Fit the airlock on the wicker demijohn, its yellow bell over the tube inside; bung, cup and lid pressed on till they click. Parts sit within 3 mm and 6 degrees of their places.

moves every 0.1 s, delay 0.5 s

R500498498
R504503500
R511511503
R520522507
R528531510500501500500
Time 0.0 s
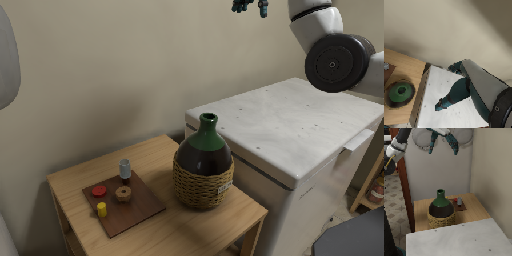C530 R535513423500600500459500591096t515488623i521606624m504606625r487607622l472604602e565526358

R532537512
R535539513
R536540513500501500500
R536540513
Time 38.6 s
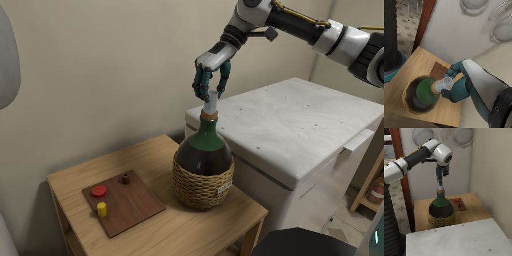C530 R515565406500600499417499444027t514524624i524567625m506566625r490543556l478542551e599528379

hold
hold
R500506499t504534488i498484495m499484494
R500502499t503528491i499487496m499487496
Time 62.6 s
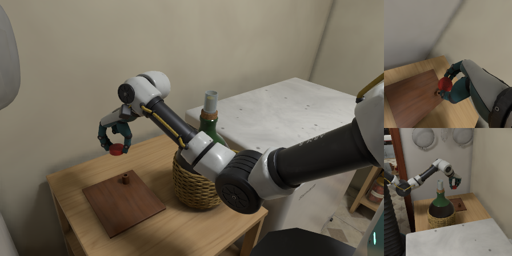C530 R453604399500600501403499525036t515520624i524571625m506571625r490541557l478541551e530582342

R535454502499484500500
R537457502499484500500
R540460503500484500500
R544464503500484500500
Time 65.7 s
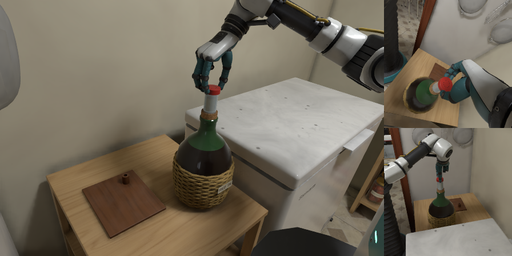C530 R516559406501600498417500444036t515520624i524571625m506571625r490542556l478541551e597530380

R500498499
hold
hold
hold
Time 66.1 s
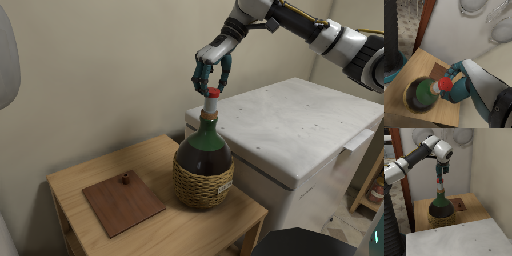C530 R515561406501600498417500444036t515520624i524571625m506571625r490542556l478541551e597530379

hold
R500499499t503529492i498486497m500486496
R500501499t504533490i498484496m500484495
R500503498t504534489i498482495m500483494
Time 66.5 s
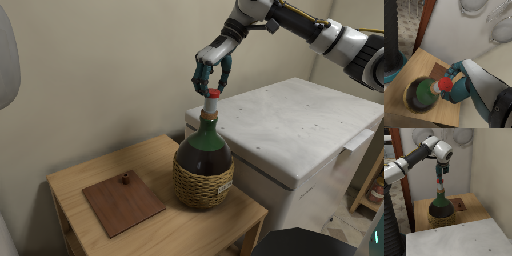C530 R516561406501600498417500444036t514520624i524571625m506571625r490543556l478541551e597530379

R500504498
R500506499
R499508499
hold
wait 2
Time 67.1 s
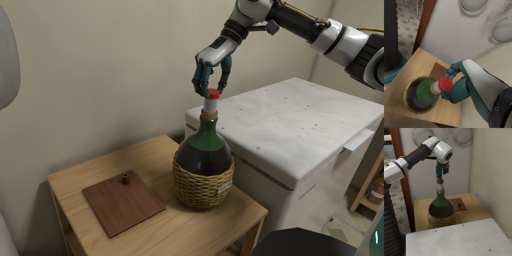C530 R516562406501600498417500444035t514521624i524570625m506571625r490543556l478541551e598529379

R500503499t504528492i497486497m500487497
R500501499t504523494i497489497m500490497
R500498498t504520496i498490498m500491498
R500496498t503517496i498491498m500492498
Rt503516497i498492498m500493498
Rt503514497
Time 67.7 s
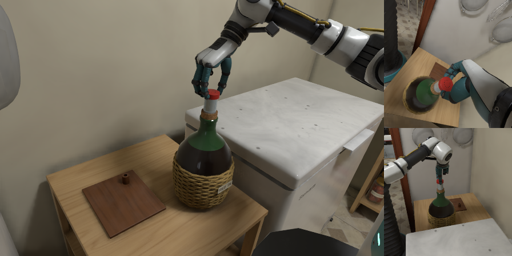C530 R515562405500600499417499444034t514521624i525570625m506570625r490543556l478541551e598530379

hold
R500497498t502513498i499493499
Rm500494499
Rt502513498
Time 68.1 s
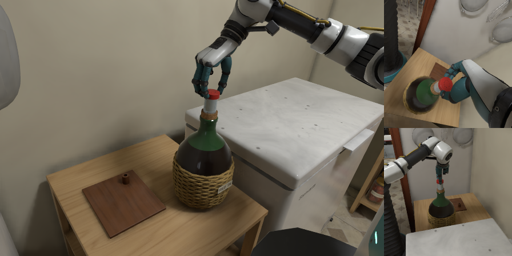C530 R516562406501600498417499444036t514520624i524571625m506571625r490543556l478541551e598529379

hold
Rt501506499i500497499m500497499
R500498498t500499500i500499500m500500499
R500499498t500498500i500502500m500502500
Rt500496500i500504500m500504500
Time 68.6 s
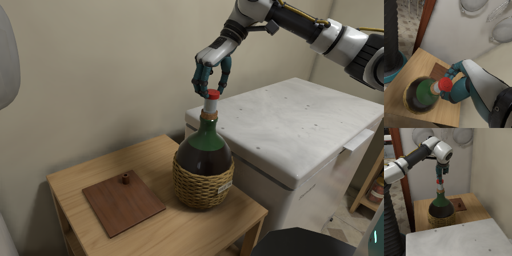C530 R515562405501600498417500444037t515519625i523571625m506571626r490543556l478541551e598529379

R500495499t501491500i500511500m500511500r500499502l500499501
R500488499t501481500i500521500m500522500r500498504l501497503
R500480498t500483500i500519500m500520500r500499503l501498505
R500472497m500512499r500499506l500499503
R501468493t500497499l500500502
R502467488r500499505l500500502
R503471483r500500502l501500502
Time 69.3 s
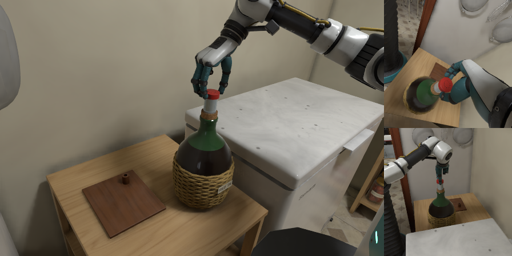C530 R516561405501600498417500444048t515514625i523576626m506577626r490543557l478541551e598529379

R504475481r500500502l501500502
R503481482l501500502
R502486486
R501490491
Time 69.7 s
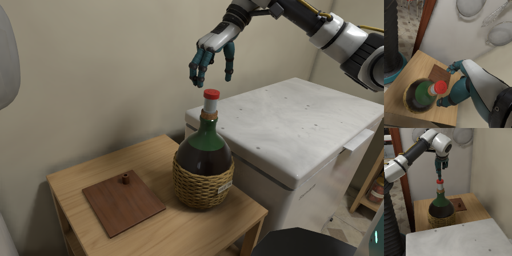C530 R516553405501600498417500444083t515497625i523595626m506596625r490541562l478539556e596529380

hold
R499497498
hold
hold
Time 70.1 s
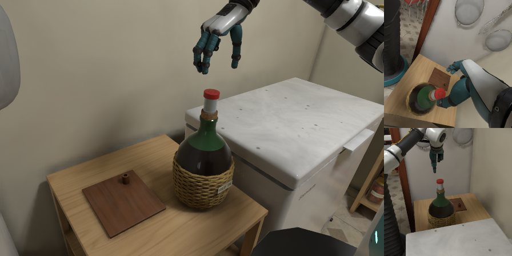C530 R518542398501600499417500444083t515498624i523595626m506596625r490540566l479539558e601519379

hold
hold
hold
R498498499
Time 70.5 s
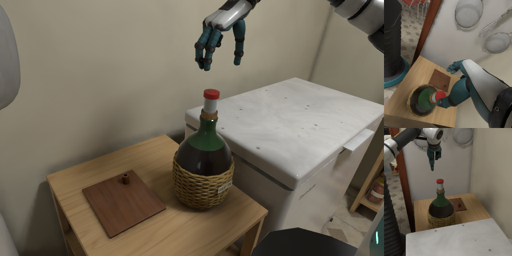C530 R518539395501600498417500444083t515498624i523595626m506596625r490540566l479539559e603513377

hold
R498499499
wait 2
R499498499
hold
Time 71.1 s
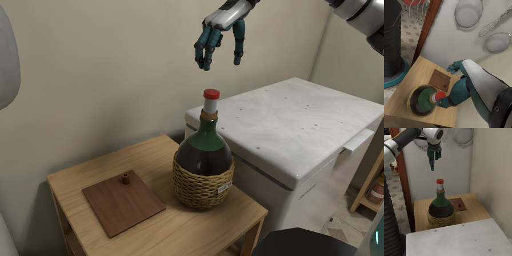C530 R518539395501600498417500444083t515498624i523595626m506596625r490540566l479539559e603514378

hold
hold
hold
hold
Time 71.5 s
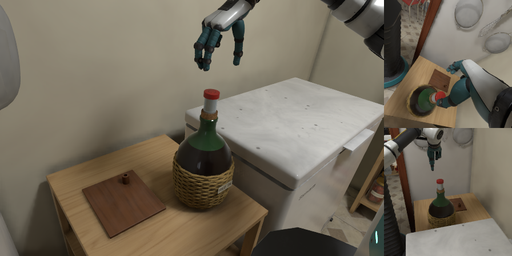C530 R518539395501600498417500444083t515498624i523595626m506596625r490540566l479539559e602515378

hold
hold
hold
hold
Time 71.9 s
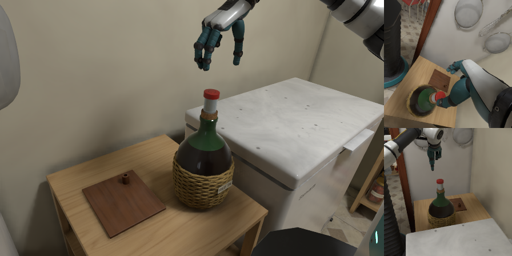C530 R518539395501600498417500444083t515498624i523595626m506596625r490540566l479539559e602516378

hold
hold
hold
hold
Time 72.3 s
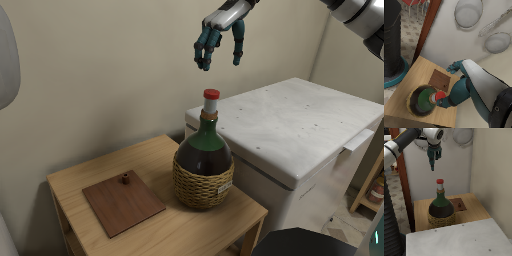C530 R518539395501600498417500444083t515498624i523595626m506596625r490540566l479539559e602516378

done
